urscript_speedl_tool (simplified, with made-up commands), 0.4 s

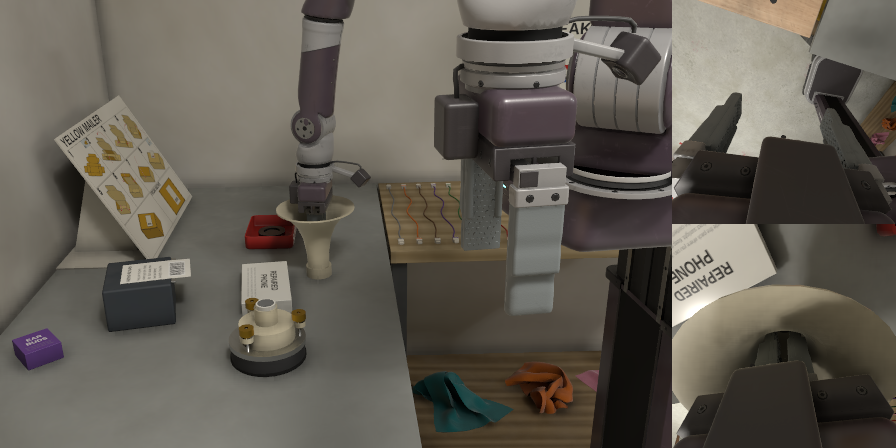R -49 511 1246, -1 100 0, 14 0 99, 13. L 109 204 453, 1 100 0, -10 0 100, 94. Base. Camera 1399, -1 36 93, 100 3 0

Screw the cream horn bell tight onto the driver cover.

right: speedl(in_tool([0.015, -0.135, -0.131, -0.01, 0.02, -0.37]), a=5)
right: rq_move(174)
left: speedl(in_tool([0.000, 0.001, 0.000, 0.00, 0.00, 0.00]), a=5)
left: rq_move(0)
set_base([0.000, 0.000, 0.000])
